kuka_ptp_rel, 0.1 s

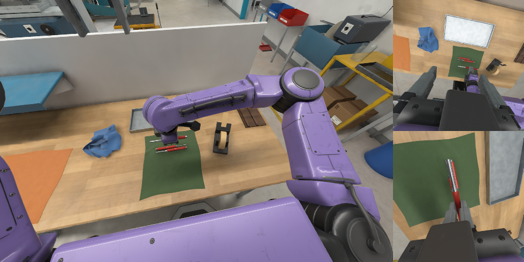R joints 106 16 84 111 -59 -103 37, 412 33 129, 26 -1 -97, 97 0 26, 12. L joints 144 -1 31 32 44 -151 81, 544 145 458, 0 0 -100, 0 -100 0, 94. Torso joints 711. Base. Head -10 55. Camera 121 -11 576, 56 -10 -82, -17 -98 0

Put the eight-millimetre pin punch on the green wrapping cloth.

R: PTP_REL {A1 -2.28, A2 -0.40, A3 -1.41, A4 -0.13, A5 -3.38, A6 1.29, A7 0.23}
R: GRIP(0.0)
L: PTP_REL {A1 0.28, A2 0.21, A3 -0.01, A4 0.62, A5 -0.59, A6 0.73, A7 -0.56}
